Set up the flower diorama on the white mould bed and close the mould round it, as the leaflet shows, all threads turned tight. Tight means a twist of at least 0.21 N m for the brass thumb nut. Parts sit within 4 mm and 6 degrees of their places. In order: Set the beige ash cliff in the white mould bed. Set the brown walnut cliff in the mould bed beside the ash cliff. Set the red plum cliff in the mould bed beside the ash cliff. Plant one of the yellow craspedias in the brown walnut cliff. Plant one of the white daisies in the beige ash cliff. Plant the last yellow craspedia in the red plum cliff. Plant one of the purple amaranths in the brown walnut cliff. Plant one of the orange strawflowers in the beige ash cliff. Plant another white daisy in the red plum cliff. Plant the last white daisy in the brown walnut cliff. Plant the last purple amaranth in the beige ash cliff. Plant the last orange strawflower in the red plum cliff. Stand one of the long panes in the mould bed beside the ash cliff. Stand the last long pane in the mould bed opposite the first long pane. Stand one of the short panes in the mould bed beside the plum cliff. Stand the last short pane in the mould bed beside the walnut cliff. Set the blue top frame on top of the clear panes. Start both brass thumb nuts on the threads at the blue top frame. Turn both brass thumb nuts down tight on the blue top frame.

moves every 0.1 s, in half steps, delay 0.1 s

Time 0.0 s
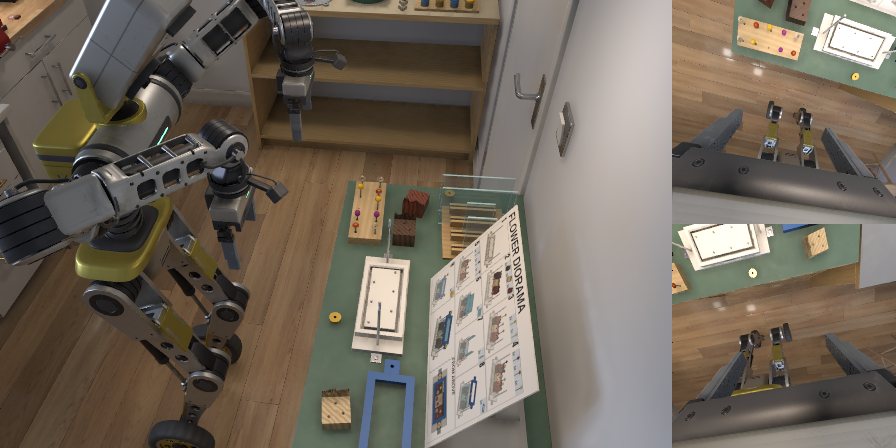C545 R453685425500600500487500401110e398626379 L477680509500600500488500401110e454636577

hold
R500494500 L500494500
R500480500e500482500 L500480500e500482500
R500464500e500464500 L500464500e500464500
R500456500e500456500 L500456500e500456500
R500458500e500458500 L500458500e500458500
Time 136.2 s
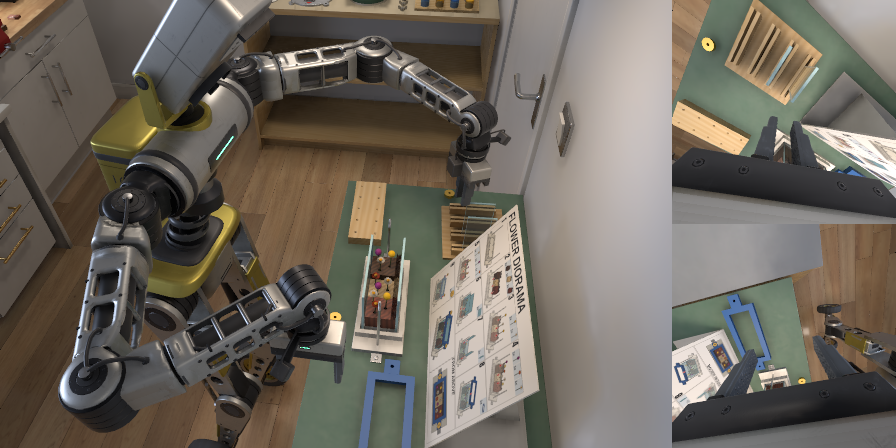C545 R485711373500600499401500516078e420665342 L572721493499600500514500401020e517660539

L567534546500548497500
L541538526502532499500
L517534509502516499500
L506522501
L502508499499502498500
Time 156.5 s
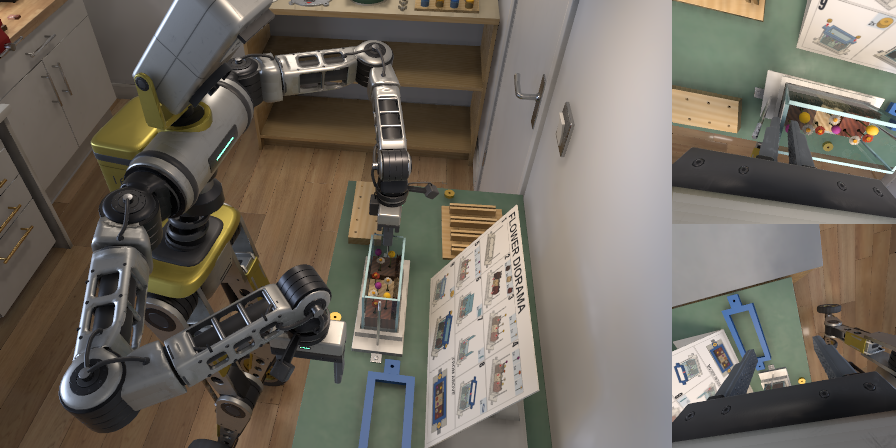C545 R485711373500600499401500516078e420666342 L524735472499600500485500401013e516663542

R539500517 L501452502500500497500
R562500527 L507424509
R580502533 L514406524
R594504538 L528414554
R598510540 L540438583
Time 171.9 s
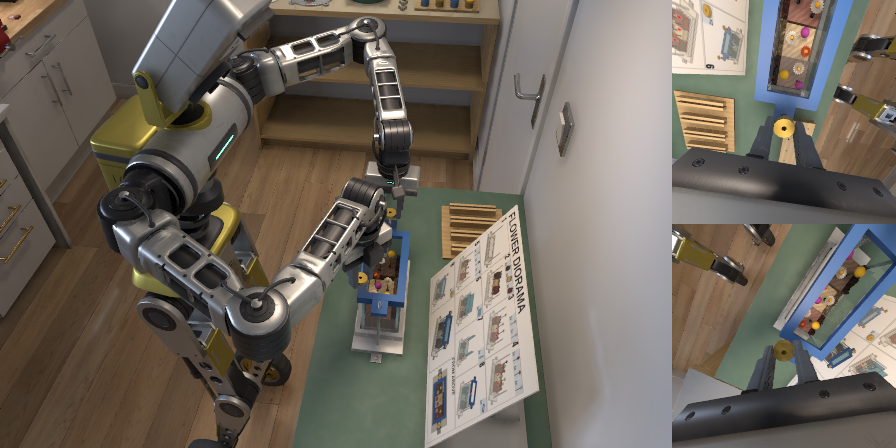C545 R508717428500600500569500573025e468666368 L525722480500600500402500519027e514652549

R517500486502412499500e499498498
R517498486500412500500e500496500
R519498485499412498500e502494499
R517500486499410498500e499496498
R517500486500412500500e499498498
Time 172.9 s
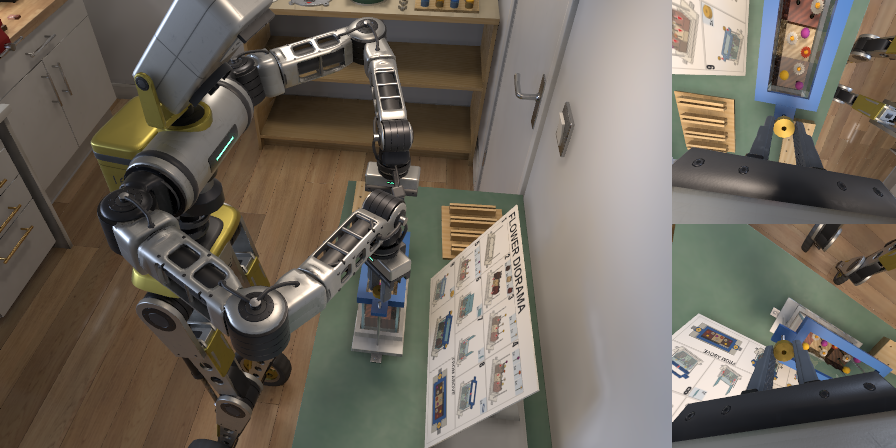C545 R516721422500600500441500581025e468667367 L525722480500600500402500519027e513653549

hold
hold
R500500500
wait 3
R500506500501498502500 L500506500498498501500
R500510500501496502500 L502510499498496501500
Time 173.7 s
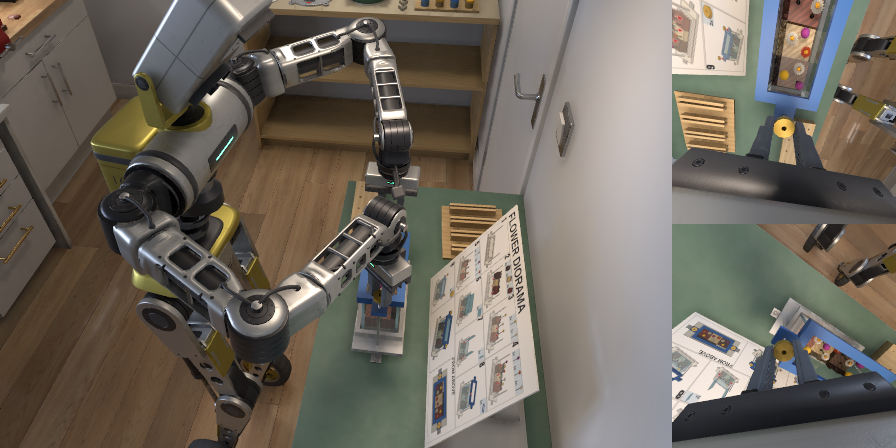C545 R516722422500600500441500580025e468667367 L525722480500600500402500519027e513653549

R500512500500496500500 L502512499
R500512500 L500510500
R500512500 L500510500
R501512502 L500514500
R501512502 L500522500
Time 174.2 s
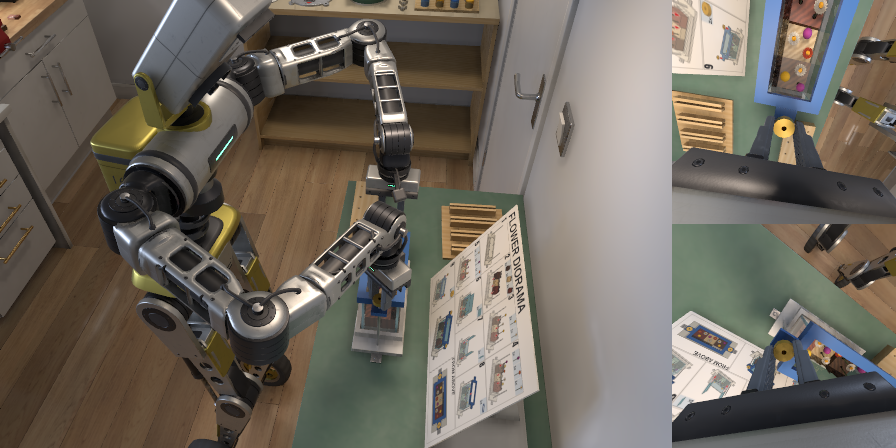C545 R516726422500600500439500579025e468669368 L525724479500600499401500517027e514654549

R500514500 L500524503
L500520503
R500504500
hold
hold
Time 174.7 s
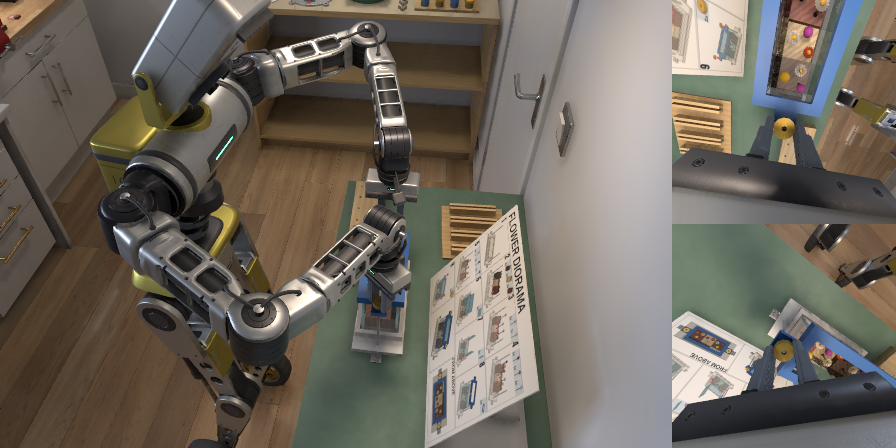C545 R516727422500600500439500579025e468670368 L525727480500600499401500517027e514655549

hold
R500504500501516502500 L500510500500516500500
R500506500501540502500 L500510500500540500500
R500506500500574500500 L502510499500574500500
R500506500500602500500e500502500 L503508500500602500500
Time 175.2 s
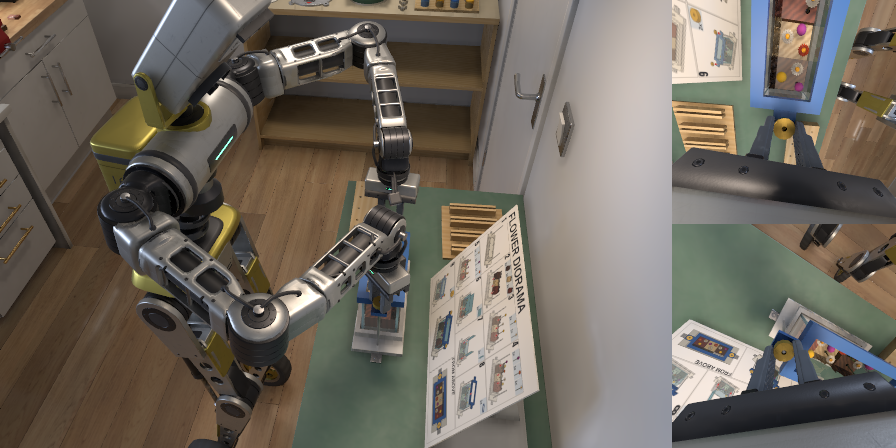C545 R516727422500600500457500590025e468670368 L525727480500600499407500537027e514656549

R500506500501616502500 L502508499500616500500e500500500
R500506500500620503500 L502506499500620500500e502498493
R500506500500620503500 L502504499500620500500
R500506500500620500492 L503504498499620498500
R500506500500620500500 L503504498499620498500
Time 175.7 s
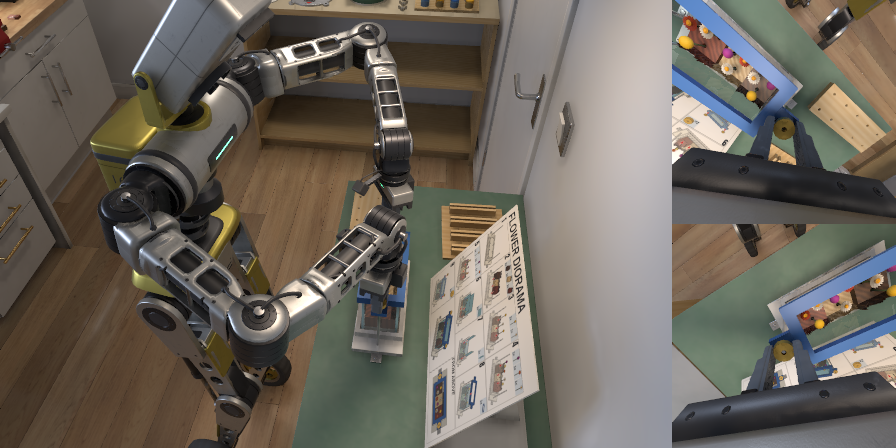C545 R516727422500600500559500581025e468671368 L525728480499600500489500599027e514656549

R500506500500620500500 L502500496497620500500e500498497
R501506502500620500500 L500500497497618500500
R501506502501620502500 L500500497497618500500
R501504502501620502500e501506502 L500498497498620501500
R501504502500618500500 L500498497498620501500e500500497
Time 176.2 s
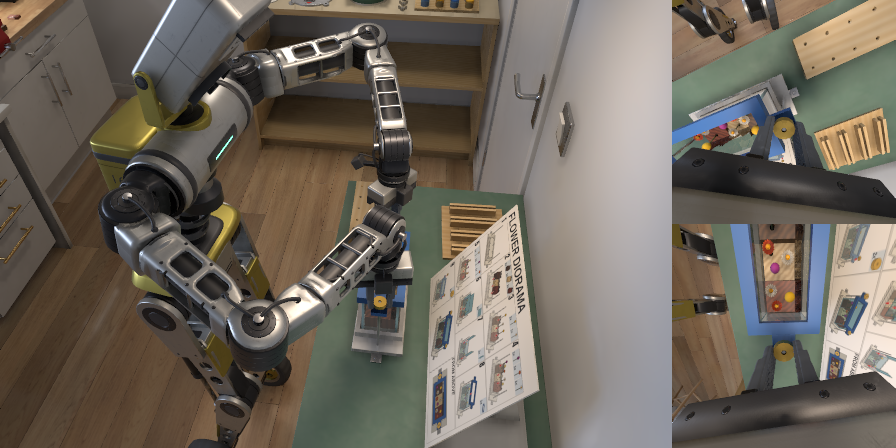C545 R516727422500600500599500483025e467674368 L525728480500600500584500554027e514656549

R501504502500618500500 L500498497498618501500
R501504502501620502500 L500498497498618501500
R501504502500620500500 L500498497498618501500e500496497
R501504502500620500500 L500498497498618501500
R501504502501620502500 L500498497498620501500
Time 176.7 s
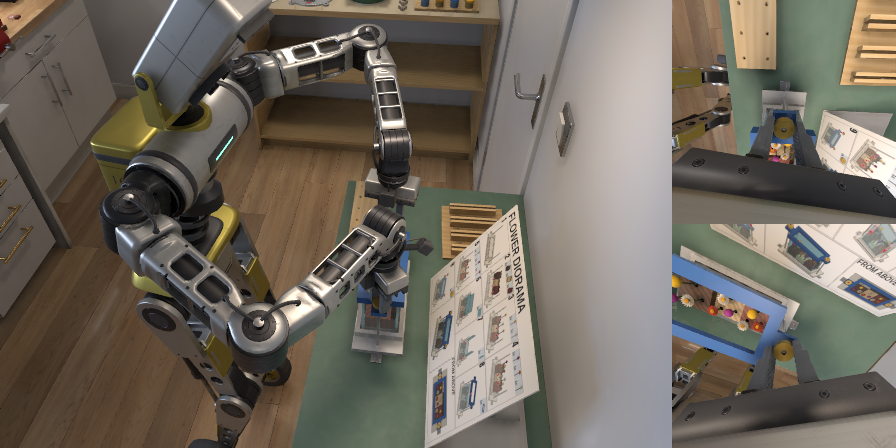C545 R516728422500600500529500404025e467677368 L525728480500600500586500448027e514656549

R501502502500620500500e500508503 L500498497498620501500
R503502500500620500500 L500496497498618501500
R503502500500620500500 L500496497498618501500
R503502500500620500500 L500496497500618500500e500494500
R502502499500620500500 L502496496499618498500
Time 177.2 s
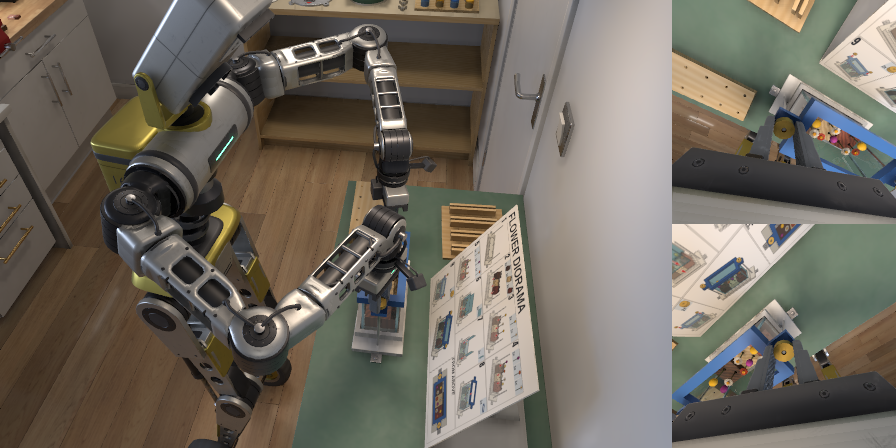C545 R516728422500600500427500432025e467680369 L525728480500600500491500400027e514656549

R502502499500620500500e500508503 L502496496498618501500
R502502499500614500500 L502496496498614501500
R500502500500588500500 L502496496497588500500
R500502500500554500500 L502496496497554500500
hold
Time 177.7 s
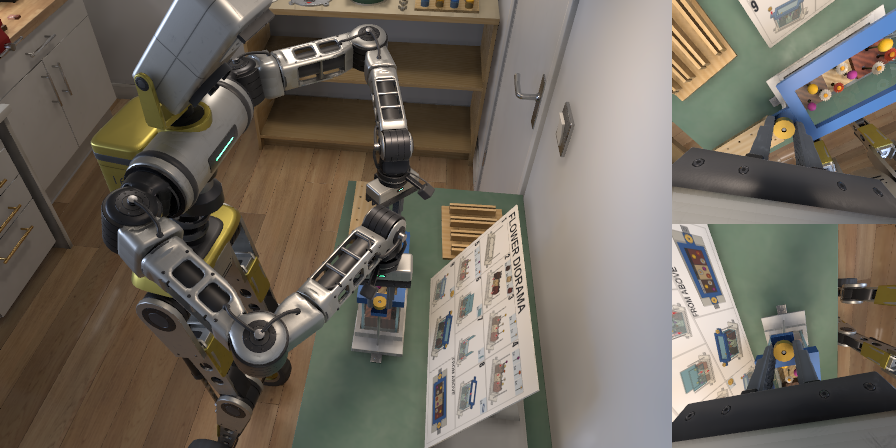C545 R516728422500600500402500521025e466683370 L525728480499600500414500449027e514657549

R500502500500496500510 L500496497499496498510
R500502500500476500500 L500496497499476498508
R502500499500458500500 L500496497500456500500e500492497
R500498500500428500500 L500500500500426500500
R500498500500398500500 L500500500500398500500
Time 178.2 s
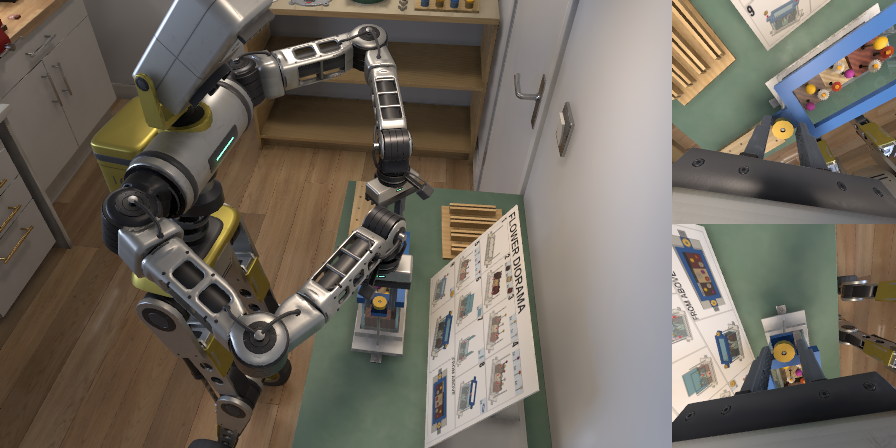C545 R516728422500600500400500502035e467682370 L525728479500600500425500434035e514656549

R500500500500386500500 L500500500500386500500
R502500499500384500500e502482496 L501500502500384500500e499496498
R500500500500382500500 L501500502500382500500
R500498500500382500500 L500498500500382500500
R500500500500384500500 L500500500500384500500
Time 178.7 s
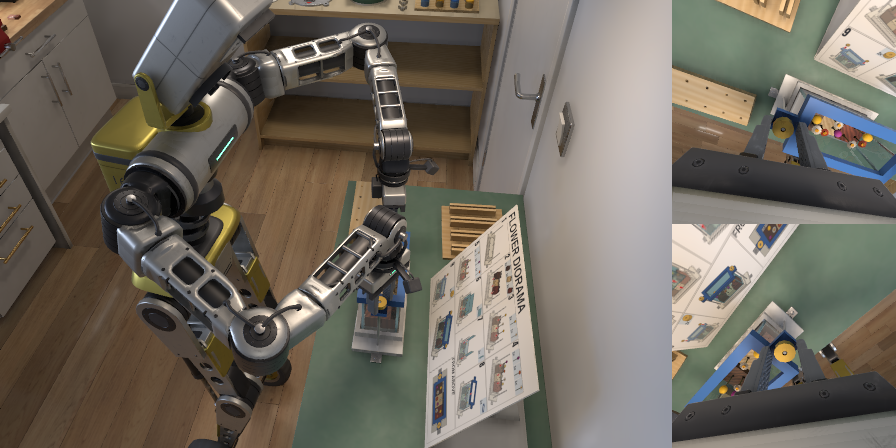C545 R516728422500600500451500413035e467679369 L525728480500600500523500403035e514656549

R500498500500384500500 L500500500500384500500e500496497
R500500500500382500500 L500500500500382500500
R500500500501382502500e503482498 L499500498500382500500
R500500500501384502500 L500500500500384500500
R500498500502384499500 L500500500500384500500
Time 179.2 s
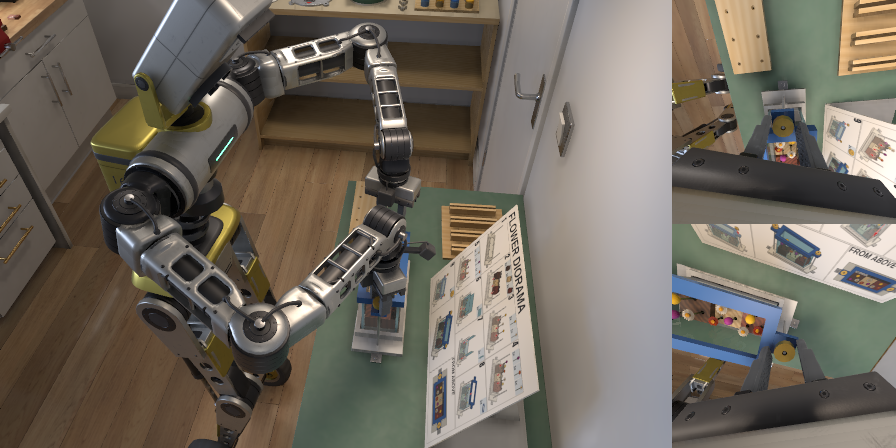C545 R516727422500600500556500417035e468675368 L525728480500600500597500476035e514656549

R499500498502382499500 L500500500500382500500e500496500
R500500500500382500500 L500500500500382500500
R501500502500384500500 L500500500500384500500
R501500502500384500500 L500500500501384502500
R500500500502382499500e500488497 L500500500501384502500e500494497
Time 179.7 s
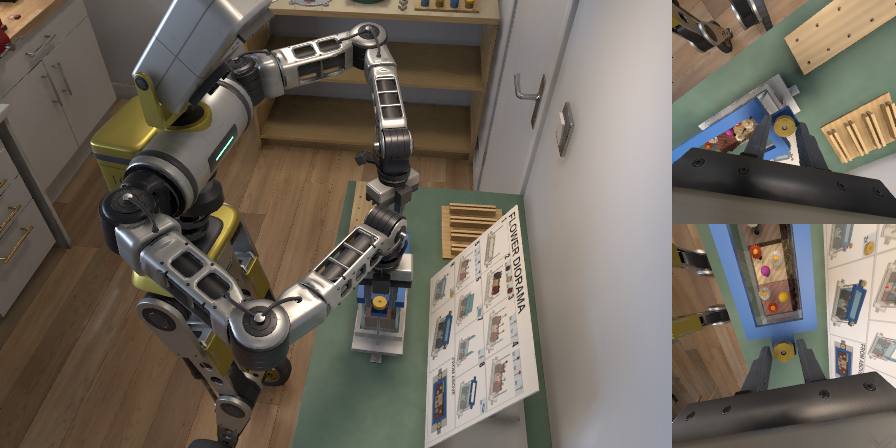C545 R516727422500600500599500512035e468673368 L525728480500600499566501576035e514656549

R499500498502382499500 L500500500502382499500
R499500498500384500500 L500500500502382499500
R500500500500384500500 L500500500500384500500
R501500502502382499500 L500500500500384500500
R500500500502382499500e500488497 L500500500500382500500e500494500
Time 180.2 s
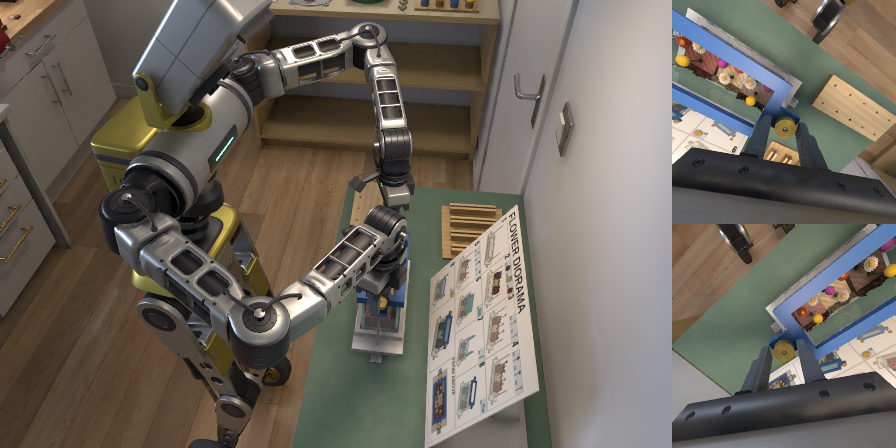C545 R516727422500600500534500594035e468671368 L525728480500600500462500593035e514656549

R500500500500384500500 L500500500501382502500
R500500500500390500500 L500500500501388502500
R500500500500414500500 L500500500500416500500
R500500500502444499485 L500500500502446499485
R500500500502474499500 L500500500500474500500
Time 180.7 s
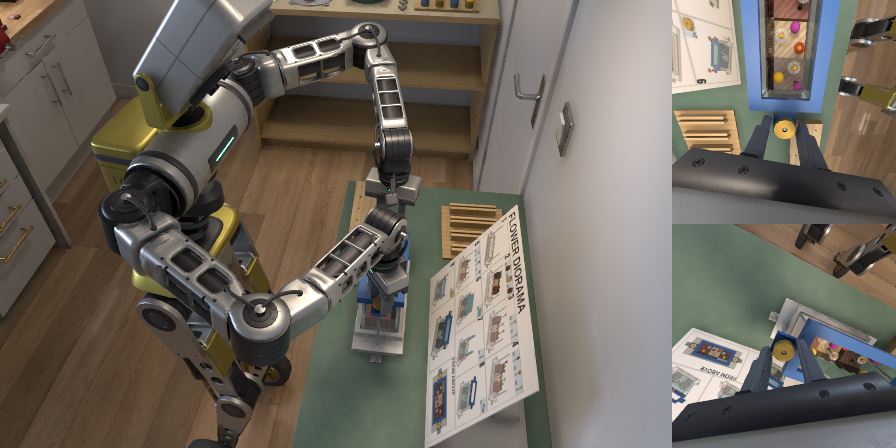C545 R516727422500600500444500583035e468670368 L525727480500600499403500524032e514655549

R500500500500492500500 L502500499500492500500
hold
hold
R500500500500502500492 L502500499500500500490
hold
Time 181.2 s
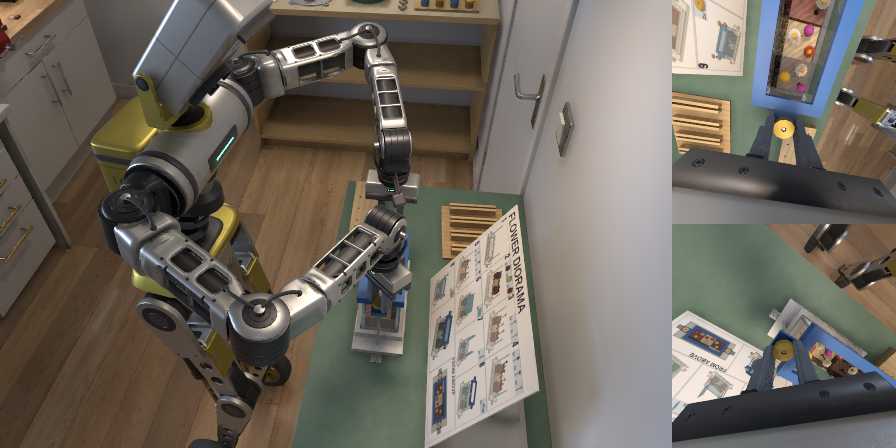C545 R516727422500600500438500579026e468670368 L525727480500600500401500517027e514655549

R500500500500500500500
hold
R500500500500502500500 L502500499500504500500
R500500500500518500500 L502500499500518500500
R500500500500538500500 L502500499500538500500
R500500500500572500500e500498500 L502500499500574500500e500496500
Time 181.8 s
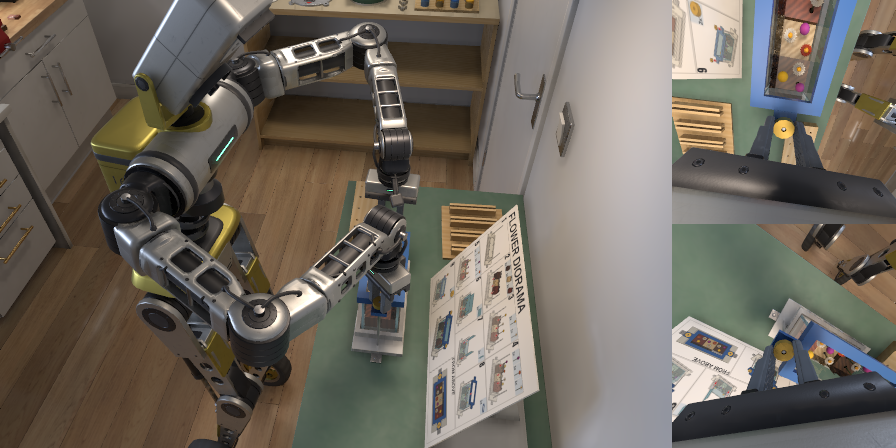C545 R516727422500600500450500587025e468670368 L525727480500600500405500530027e514656549

R500500500500602500500 L502500499497604500500
R500500500500616500500 L502500499498616501500
R500500500500618500500 L502500499500620500500e500496500
R500500500500618500500 L503500498499620498500
R500500500498618501500e502500503 L503500498499620498500
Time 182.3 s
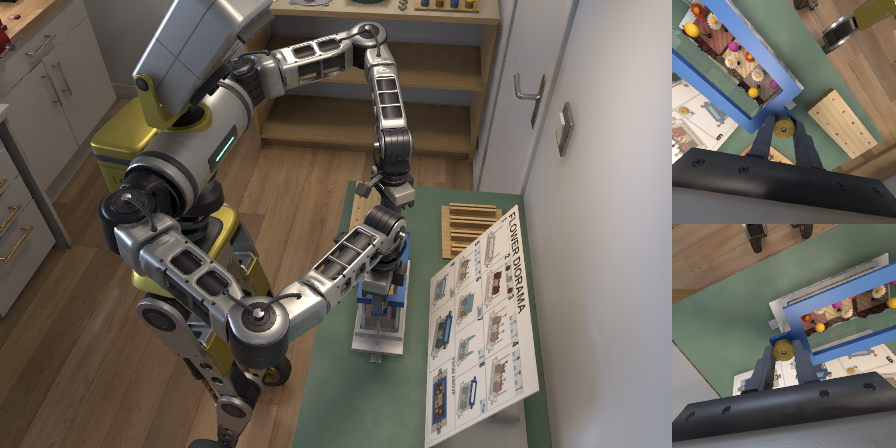C545 R516727422500600500550500587025e468672368 L525728480499600500478499597027e514655549

R500500500498618501500 L503500498497620500500
R501500502500618500500 L503500498497620500500
R501500502500618500500 L503500498497620500500
R501500502501618502500 L502500496497620500500e500500500
R501500502501618502500 L502500496497620500500
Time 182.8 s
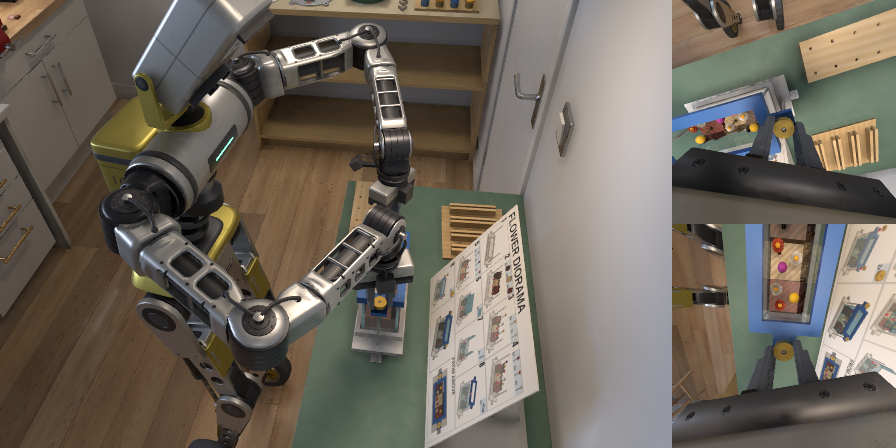C545 R516727422500600500600500494025e467674368 L525728480500600501577500564027e514656549

R501502502500618500500 L502500496497622500500
R501502502500618500500e501506502 L502500496497622500500e501498502
R501502502500618500500 L502500496498620501500
R501502502500618500500 L501500494498620501500
R501502502501620502500 L501500494498620501500
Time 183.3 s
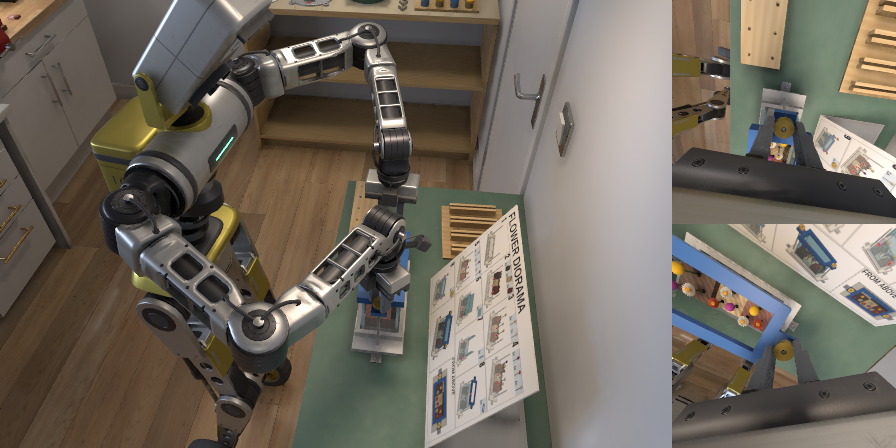C545 R516728422500600500539500408025e467676368 L525728480500600501591500459027e514656549

R501502502501620502500e500508503 L501500494498620501500e500498500
R501502502500618500500 L499500496498620501500
R503502500500618500500 L499500496498622501500
R503502500500618500500 L499500496498622501500
R502502499500618500500 L499500496498620501500e500498500
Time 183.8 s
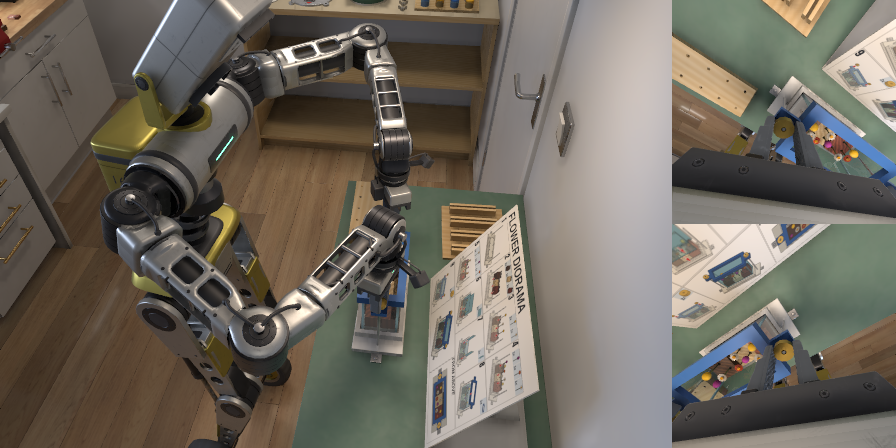C545 R516728422500600500434500425025e467680369 L525728480501600500503500400027e514657549

R502502499500618500500 L500500497498620501500
R502502499500618500500e500510503 L499500498498620501500
R502502499500614500500 L499500498498614501500
R502502499498588501500 L499500498498588501500
R500502500498554501500 L499500498500554500500e500496500
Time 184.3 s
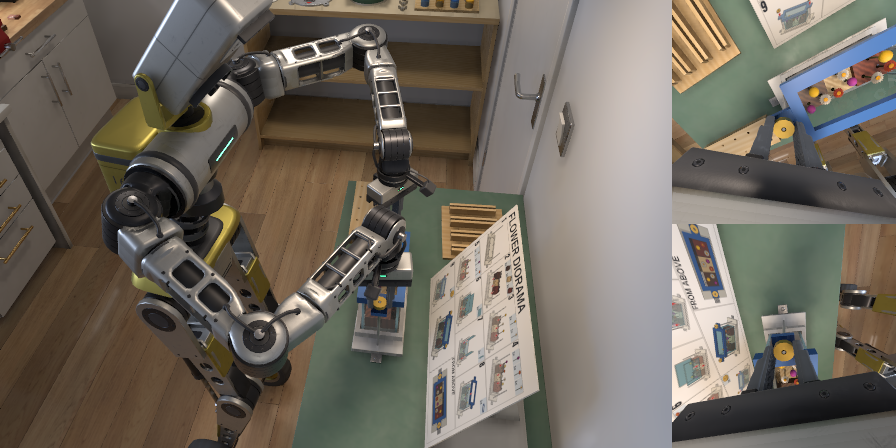C545 R516728422500600500401500516025e466683370 L525728480500600500416500445027e514657549

hold
R500502500500496500510 L502500499500496500510
R500502500500476500500 L502500499500476500508
R500500500500458500500 L500500500501458502500
R500498500500426500500 L498500501500428500500
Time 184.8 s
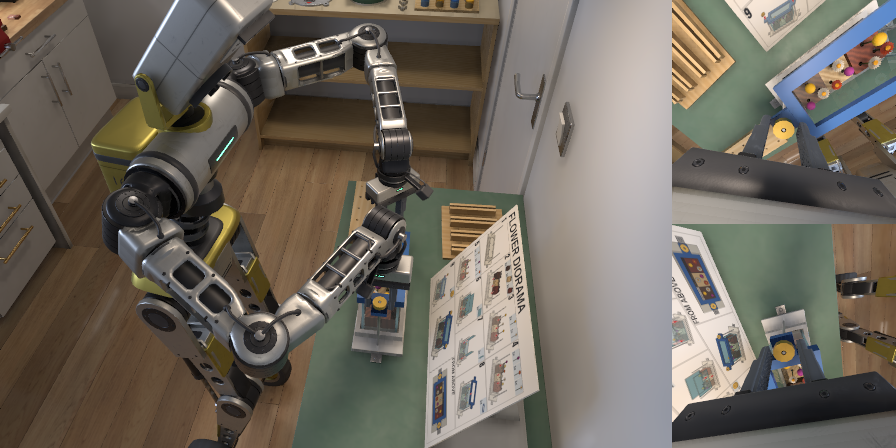C545 R516728422500600500400500509035e467683370 L525728480500600500421500439035e514656549

R500500500500398500500e501482494 L500502500500398500500e500496500
R502500499500386500500 L500502500500386500500
R502500499500384500500 L500500500500384500500
R500500500501384502500 L500500500500382500500
R500500500501384502500 L500500500500382500500e500498500
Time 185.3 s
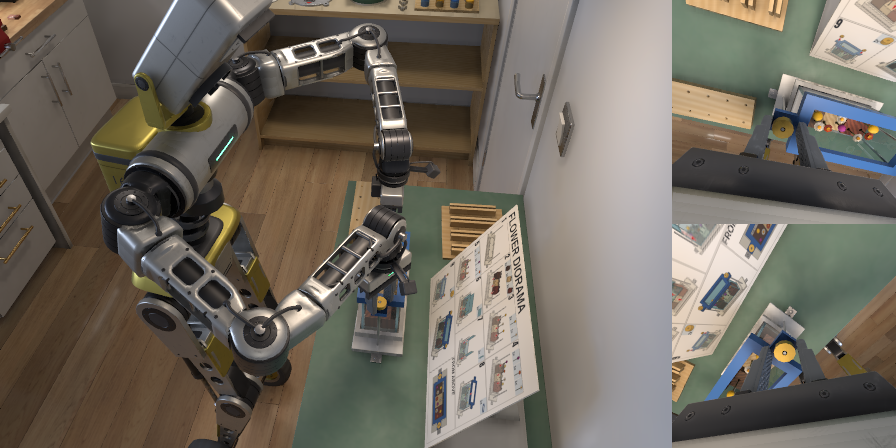C545 R516728422500600500441500419035e467679369 L525728480500600500511500401035e514656549

R500500500502382499500 L500500500500384500500
R500500500502382499500e501482494 L500500500500384500500
R499500498500384500500 L500500500500382500500
R500500500500384500500 L500500500500382500500e500496497
R500500500500382500500 L500500500500384500500
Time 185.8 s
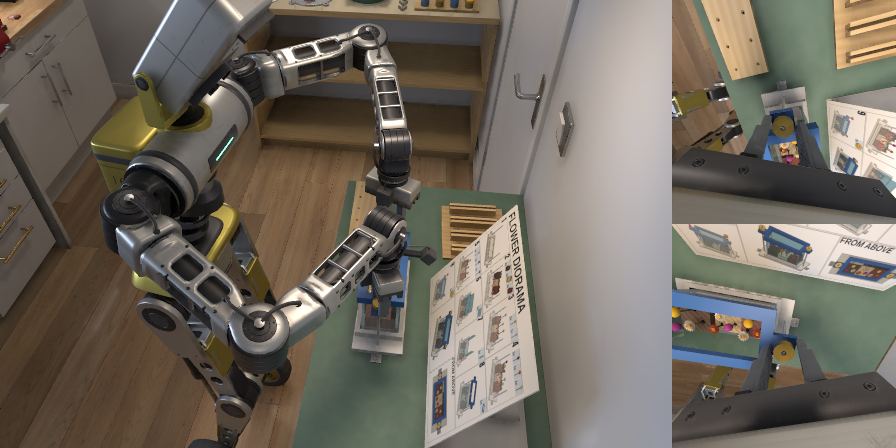C545 R516728422500600500546500411035e467676368 L525728480500600500594500465035e514656549

R500498500500382500500 L500498500500384500500
R500500500500384500500 L500500500500382500500
R500500500502384499500e502488499 L500500500500382500500e500496497
R500500500502382499500 L500500500501384502500
R500500500500382500500 L500500500500384500500
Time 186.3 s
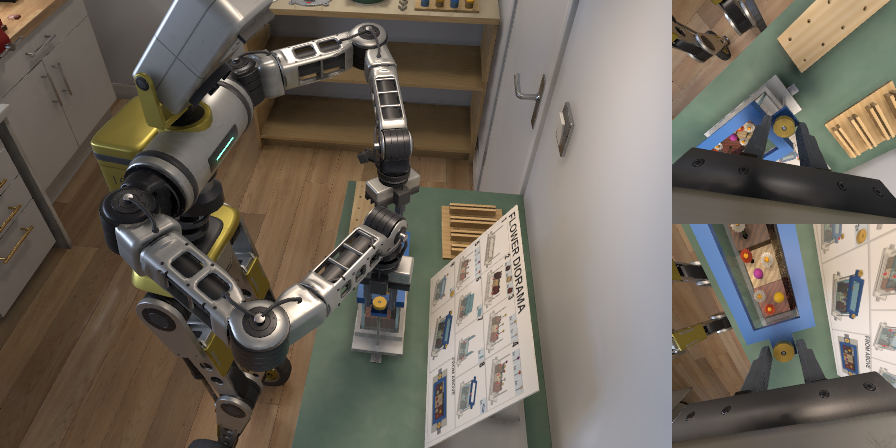C545 R516728422500600500600500501035e467673368 L525728480500600500573501568035e514656549

R500500500500384500500 L500500500502382499500
R501500502500384500500 L500500500500382500500e500496497
R500500500502382499500 L500500500500384500500
R500500500502382499500e500488497 L500500500500384500500
R500500500500384500500 L500500500501382502500
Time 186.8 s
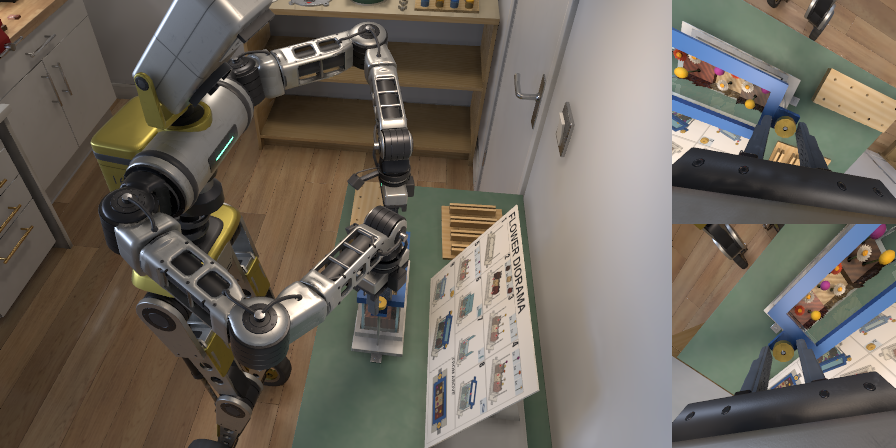C545 R516728422500600500544500590035e468671368 L525728480500600499473501596035e514656549

R500500500500384500500 L500500500501382502500
R500500500502382499500 L500500500500384500500e500494497
R500500500502388499500 L500500500502388499500
R500500500500414500500 L500500500500414500500
R500500500500446500485 L500502500500446500485
